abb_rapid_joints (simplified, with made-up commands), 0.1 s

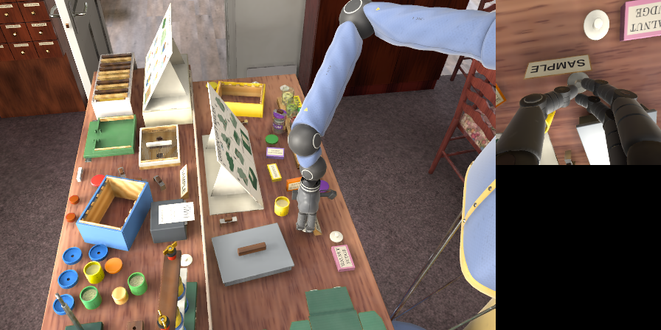R joints 75 32 -115 114 -65 -24 60, 524 -118 824, 0 0 -100, -32 95 0, 0, tips 0 -12 176, 15 14 178, -15 5 175. Torso joints 884. Base. Camera 380 728 1956, 26 -65 -72, -93 -38 0
MoveAbsJ [75.1,32.2,-114.7,113.6,-64.7,-23.6,59.9], v10, fine, tool0;
g_MoveTo 0.0;
Set_thumb [0.0,-12.1,175.7];
Set_index [15.2,13.9,178.0];
Set_middle [-15.2,4.9,175.4];
Set_torso [883.9];
Set_base [0.0,0.0,0.0];

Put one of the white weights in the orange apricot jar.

MoveAbsJ [77.9,34.9,-114.2,115.8,-65.9,-21.5,59.4], v200, fine, tool0;
Set_thumb [0.0,-11.1,175.8];
Set_index [15.2,8.9,177.0];
Set_middle [-15.2,7.8,176.3];
